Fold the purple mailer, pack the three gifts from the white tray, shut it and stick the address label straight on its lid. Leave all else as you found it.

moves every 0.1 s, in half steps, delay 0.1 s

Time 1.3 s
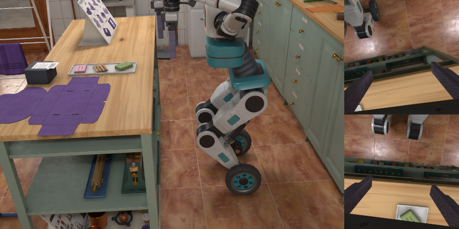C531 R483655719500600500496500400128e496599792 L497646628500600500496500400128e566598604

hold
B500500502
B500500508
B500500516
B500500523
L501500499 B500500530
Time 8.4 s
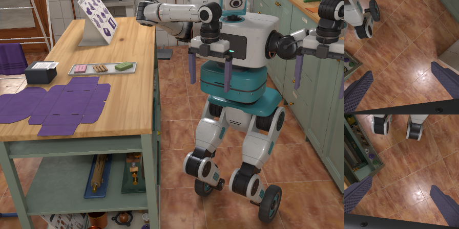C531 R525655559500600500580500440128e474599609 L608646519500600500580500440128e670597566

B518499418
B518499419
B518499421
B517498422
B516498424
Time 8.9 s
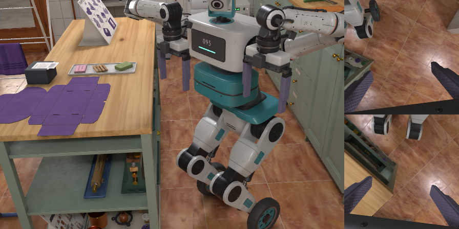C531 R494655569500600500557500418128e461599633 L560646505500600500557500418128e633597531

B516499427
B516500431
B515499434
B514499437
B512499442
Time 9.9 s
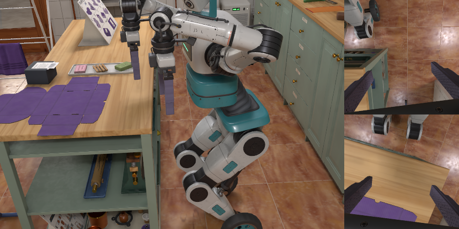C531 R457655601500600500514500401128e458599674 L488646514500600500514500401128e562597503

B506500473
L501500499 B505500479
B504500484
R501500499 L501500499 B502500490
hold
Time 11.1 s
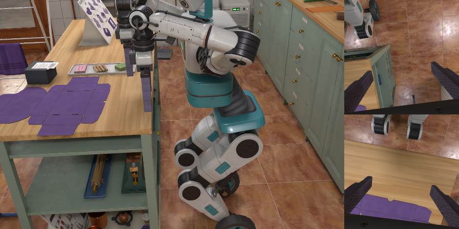C531 R453655609500600500505500400128e460599683 L475646519500600500505500400128e546598502

L484500499499498507500
L479500497499496510500
L473500497498496514500
L469498499498496517500e506502500
L462496497498496520500e507500501
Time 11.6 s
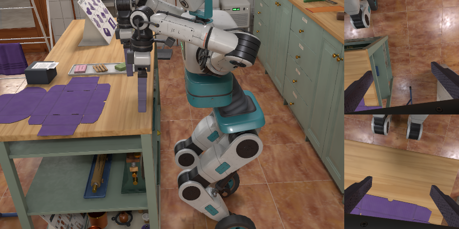C531 R453655609500600500505500400128e460599683 L469646519490599499508499400128e546599501

L456494498500494521500e506504500
L452490499500494524500e506506497
L446486500498494528500e507508495
L443482500499494531500e508510497
L439476501500496533500e508510497
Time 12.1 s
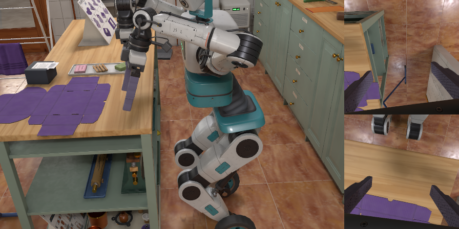C531 R453655609500600500505500400128e459599683 L456643518467594496514500401128e547599501

L438468503503496535500e508510497
L435462506503498538500e510512495
L435454508502498540500e507514495
L435444511502500542500e507514495
L437438515503502547500e510516495
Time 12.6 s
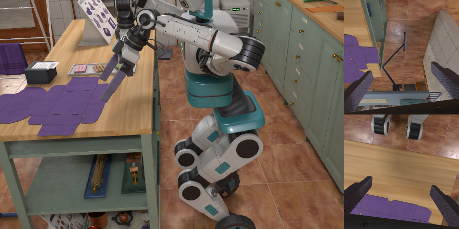C531 R453655609500600500505500400128e460599683 L438633520437577496515507401128e549602500

L441434517505502548500e511518494
L447438516503502547500
L458462507499500540500
L473498494495496526500e500530489
L484528482493492513500e497534486
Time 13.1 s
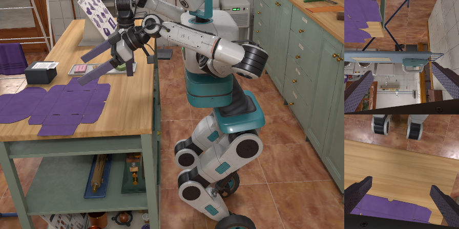C531 R453655609500600500505500400128e460599683 L424619523411546497510513401128e551607498

L491550478490490505500e494534486
L495558479489490503500e494532489
L496556483487490505500e490532491
L495550493487490505500e487532488
L494544503489494506500e483532489
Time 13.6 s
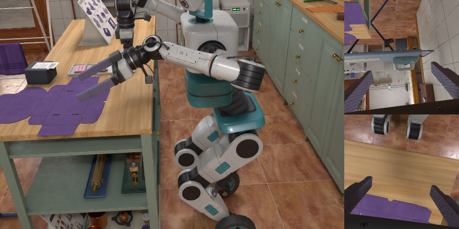C531 R453655609500600500505500400128e460599683 L421633518410540485518504402128e549616495

L493538513489496512500e484530491
L493528526488502513500e484532491
L484518545479514516500e478538491
L470506562461530516500e473536491
L464498562447542511500e477528495
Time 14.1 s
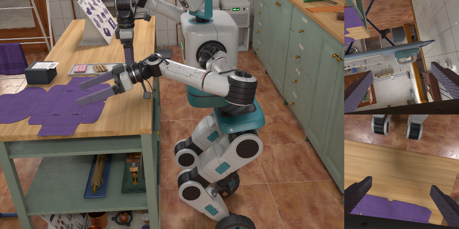C531 R453655609500600500505500400128e460599683 L418641526404526485513490401128e544626492

L465494550442542507500e487516496
L471490538444540508500e490510499
L472490534444536511500
L476486529444534517500
L479484529444534519500
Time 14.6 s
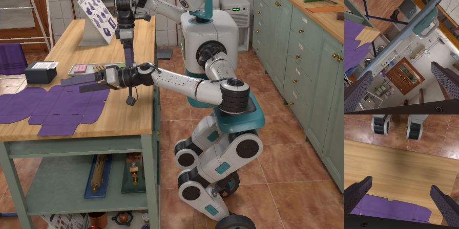C531 R453655609500600500505500400128e460599683 L409639538402516511481439423128e539631491

L484482529446532524500
L487480526445530528500e489510498
L488478525445528531500e489512498
L493476523446526535500e486510498
L497478521445524539500e487508499
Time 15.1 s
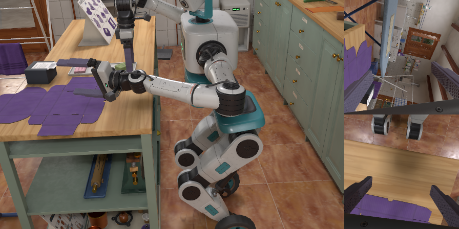C531 R453655609500600500505500400128e460599683 L405633546406504535486405472128e537633491

L501476520447522543500
L502476518448520545500
L505472518451518550500
L512472519453518554500
L522470526452520559500
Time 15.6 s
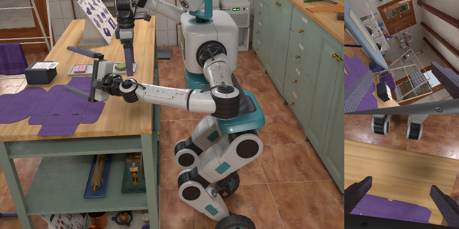C531 R453655609500600500505500400128e460599683 L406626551417488555528406522128e533635491

L536468541453524566500
L549470556458532567500e469506501
Re500496500 L565482565464538562500e465502503
L579496567469542558500e463502502
L586508563470546554500e462502503
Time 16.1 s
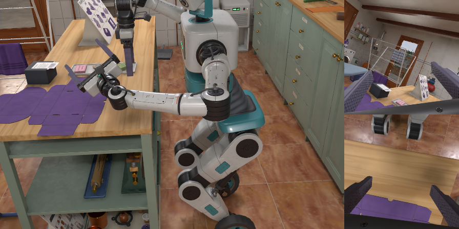C531 R453655609500600500505500400128e459599683 L417620564446474580578449536128e526637491

L590524553470546548500e463496504
Re501498499 L592536541469548545500e465492506
L595548530468550547500e462492506
Re501500499 L593562517461550551500e465486509
L582574502454546553500e471480508
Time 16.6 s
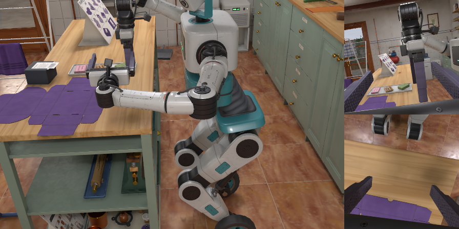C531 R453655609500600500505500400128e460599683 L445629577503491600600505498128e517636493

L559578489450538552500e480478507
L534574477451530547500e480480507
L517568467454526544500e483480506
L504560457457524542500
L496552451456522539500
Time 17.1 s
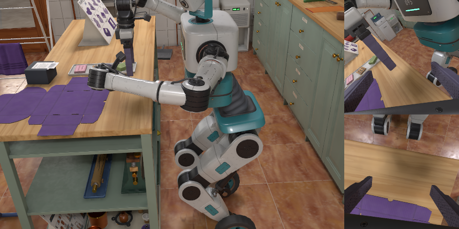C531 R453655609500600500505500400128e460599683 L456649572526543587582538457128e511630494

L491544445458518534500
L486536441459518530500
L482528437460516529500e496476504
L479520437463514526500
L480510436464512521500
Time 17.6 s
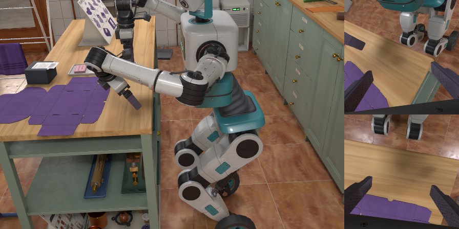C531 R453655609500600500505500400128e460599683 L453660555520579558559537429128e509626496

L479506437465512520500
L479500440467510518500
L482494443470508515500
L484490447472506513500
L484490450474506511500e503482503
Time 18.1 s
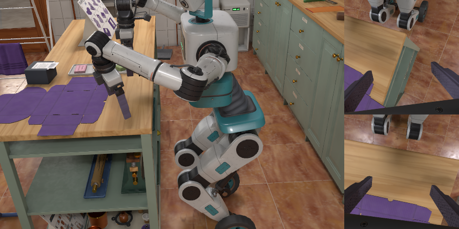C531 R453655609500600500505500400128e460599683 L448660538509595529546521414128e508622496

L485488454476506511500
L488486459481504509500
L491486465482502508500
L493486469483502506500
L493488475487502505500
